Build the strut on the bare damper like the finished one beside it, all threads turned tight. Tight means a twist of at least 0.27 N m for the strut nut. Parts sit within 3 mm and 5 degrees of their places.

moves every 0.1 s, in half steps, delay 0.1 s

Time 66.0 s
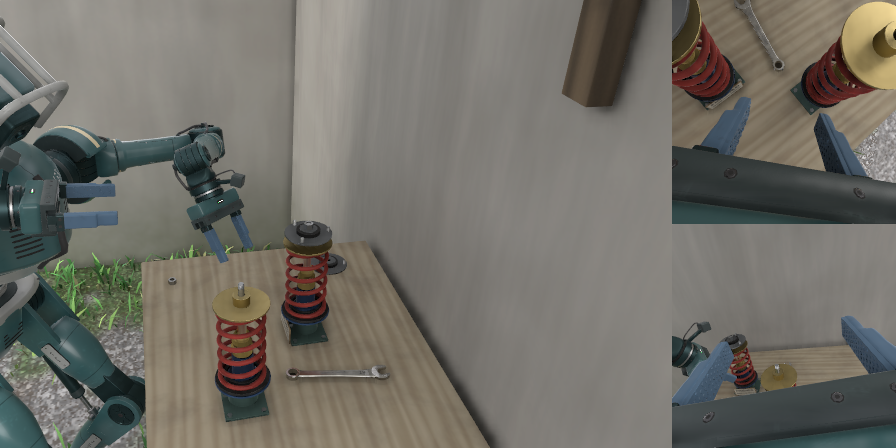C530 R425627473594507532533490406110e350678408 L462690538546583467442499419065e430667630

L526544597503482503500e453510565
L527546594504482505500e452506561
L529544594503484503500
L533544594501484504500
L535544594501484504500
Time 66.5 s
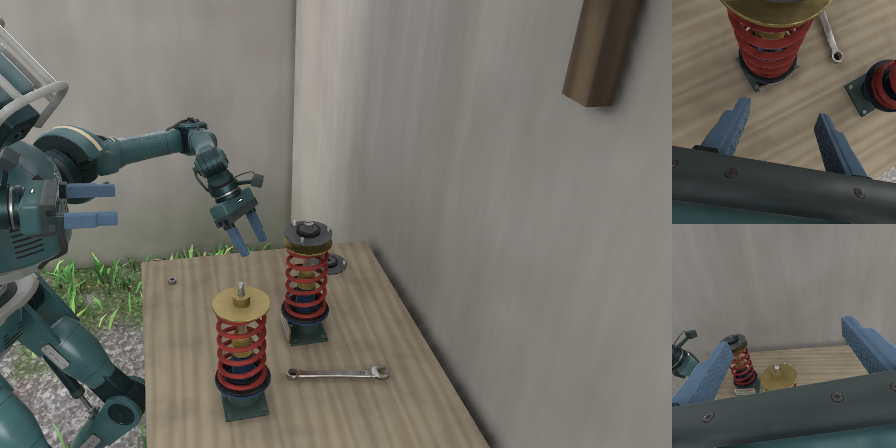C530 R425627473594507532533490406110e350678408 L468702565547585477457500410065e416670648

L537544591503484503500
L540544590503482503500
L542544589501482504500
L544544589501484504500
L549542585501486504500
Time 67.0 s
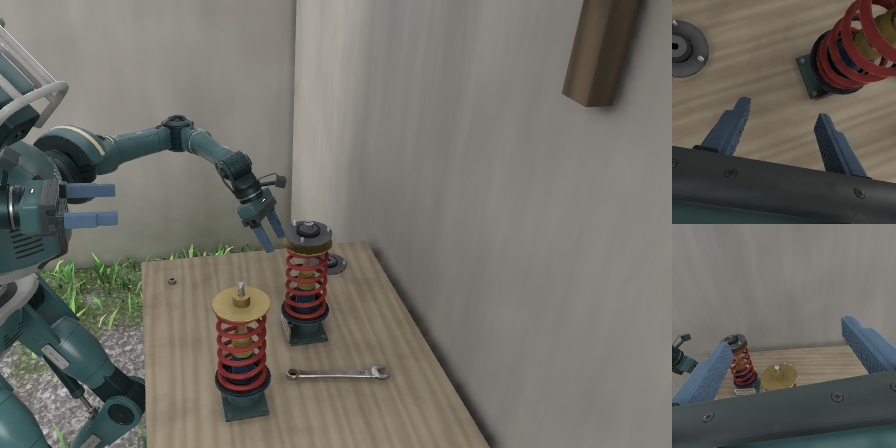C530 R425627473594507532533490406110e351678408 L480716593547587487473500404065e405672657

L553542582501486504500
L556542579501486502500
L559542576501484502500e515506489
L563542575501484504500e524504482
L566542572501484504500e533512473
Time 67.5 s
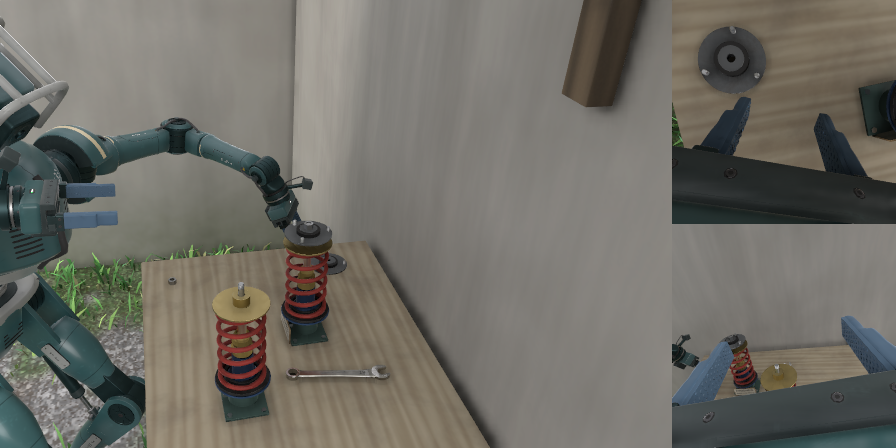C530 R425627473594507532533490406110e351678408 L495728616545589493487499401065e405674657

L562546565503484501500
L554550554503484501500
L538544536501488502500
L522534518501494502500
L510518505
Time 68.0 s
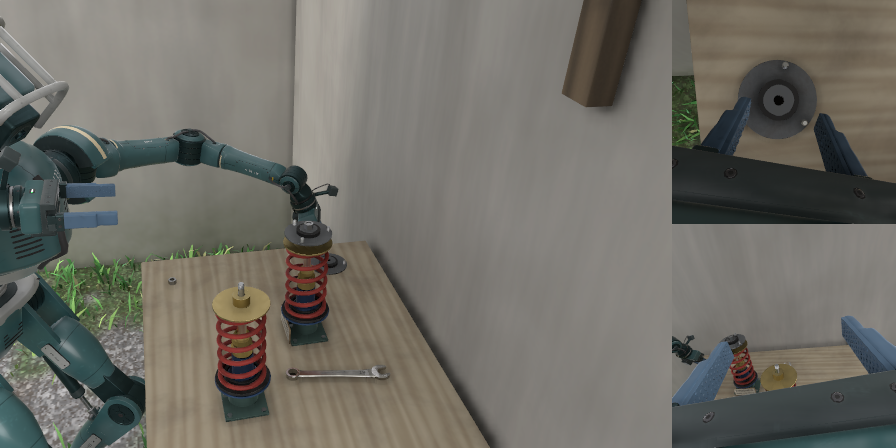C530 R425627473594507532533490406110e351678408 L509739632542591500500500400065e415679649

hold
hold
hold
L506516500500498500500
L510532499
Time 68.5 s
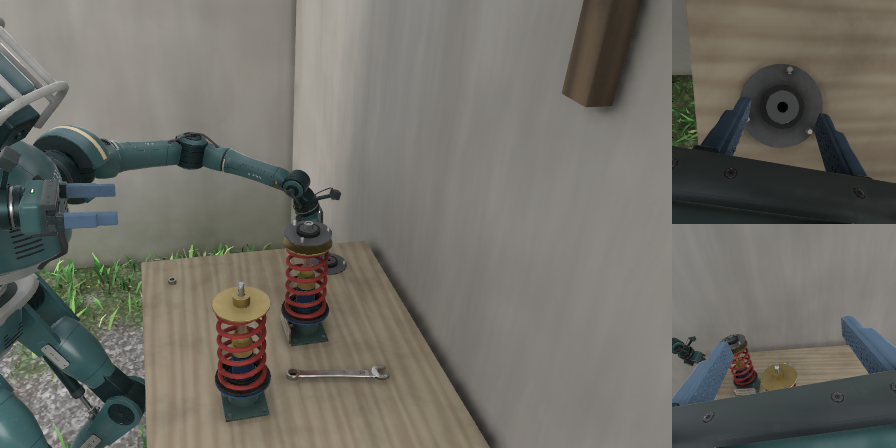C530 R425627473594507532533490406110e351678408 L511743633542591501502500400065e416680647

L510538499
L510534499
L506528500
L504522499
hold
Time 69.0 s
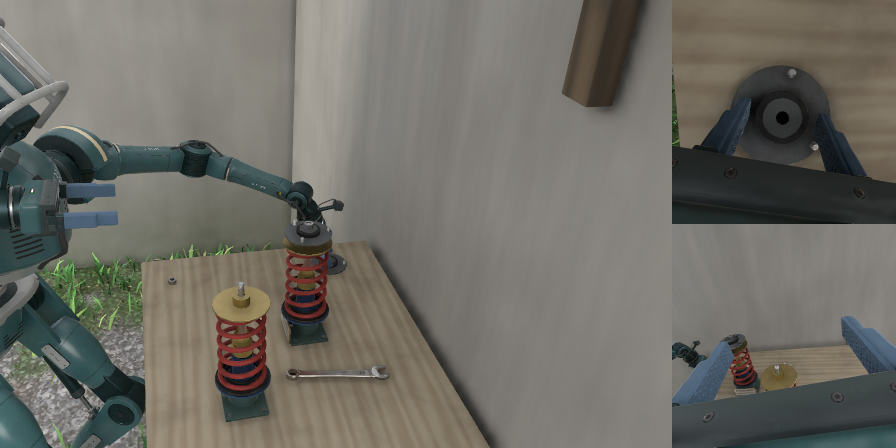C530 R425627473594507532533490406110e351678408 L514751633542591501502500400065e419684643

L502504499
hold
L500500500
L498500501500500500460
L500500500500500500460
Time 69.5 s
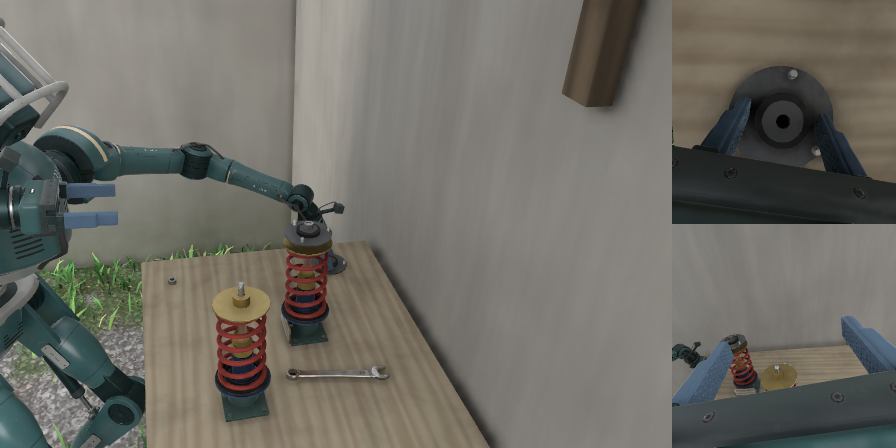C530 R425627473594507532533490406110e351678408 L514753633542591501502500400065e419685642

L500500500500500500460
L500500500500500500460
L500496500500500500490
L499476498500500500490
L497454499499500498490
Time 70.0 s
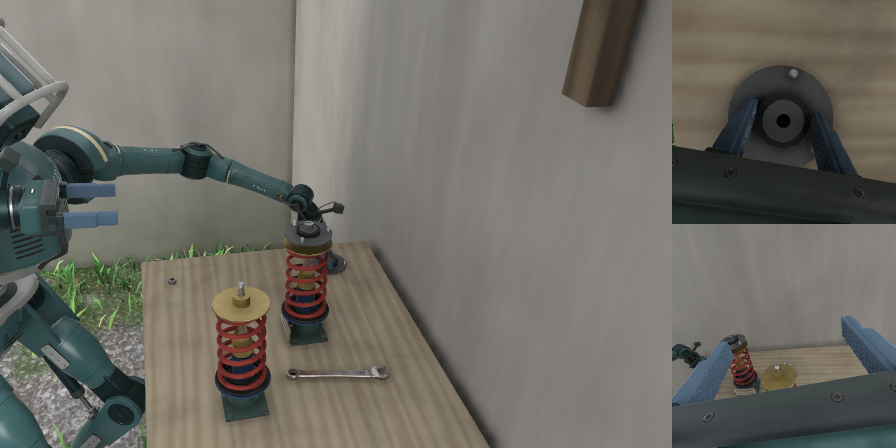C530 R425627473594507532533490406110e351678408 L514753633542591501502500400053e419685642

L494434495499504498500
L487424491500508500500
L478414482500516500500
L467408475500524500500
L461404470500528500500
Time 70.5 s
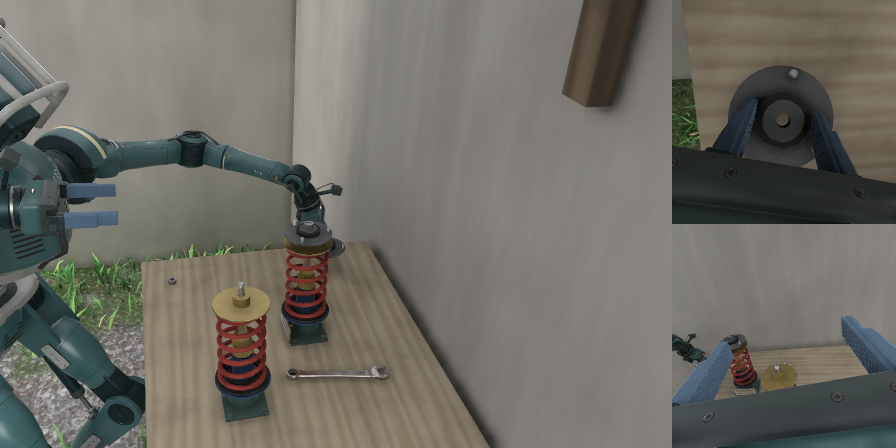C530 R425627473594507532533490406110e351678408 L511736631542591498496500400053e415678648

L458404467498530501500
L458404465498530501500
L457404463500530500500
L457406457500530500500
L459410450498532501500
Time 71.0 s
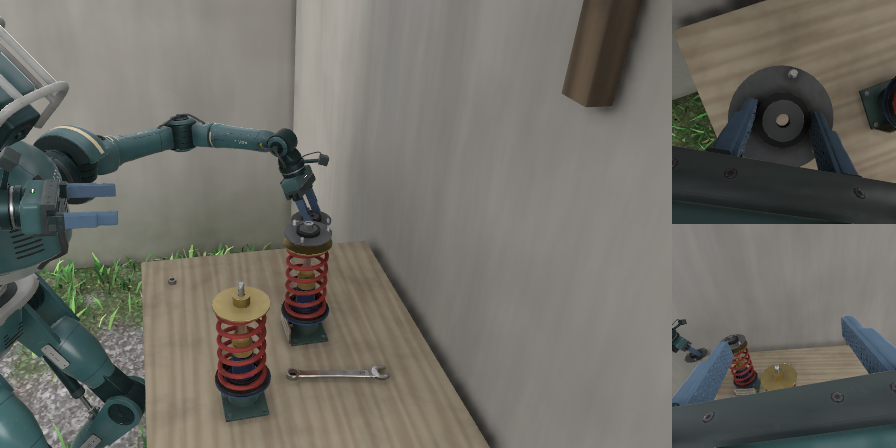C530 R425627473594507532533490406110e351678408 L500710622540591487469500405053e408671655

L459414442498532501500
L461416435500532500500e510478491
L464420430500532500500e520476483
L464424423498532501500e523480480
L466428418498532501500e531478472
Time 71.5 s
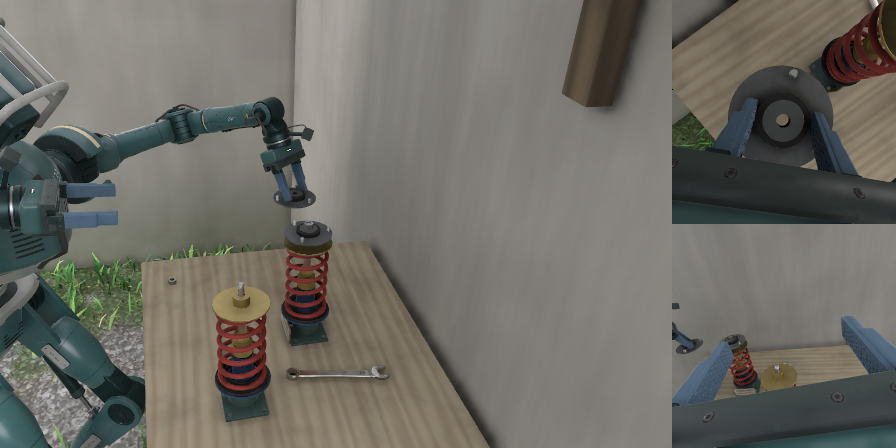C530 R425627473594507532533490406110e351678408 L488687606534591476442500419053e410665654

L468432416500532500500e536478466
L469438413500530500500e536476462
L470444409500530500500e537476457
L473450406500532500500e539478450
L477456405498534501500e539476444
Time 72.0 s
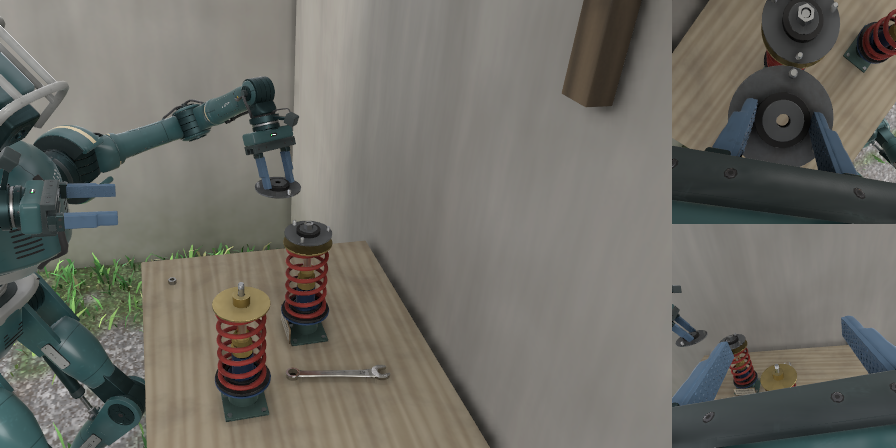C530 R425627473594507532533490406110e351678408 L479670582525591467420500439053e419659644

L480464402498534501500e536476441
L485476398500534500500
L491492396499532498500
L497508396497528499500
L504522398498528501500
